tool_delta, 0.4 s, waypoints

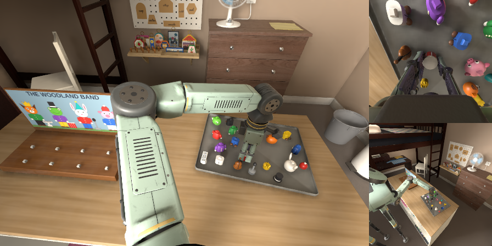R 232 533 423, 0 100 0, 34 0 94, 31. Base. Head 5 42. Camera 1355, 0 67 74, 100 0 0

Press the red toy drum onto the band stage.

R500500435500500500496 B500500500 E500500
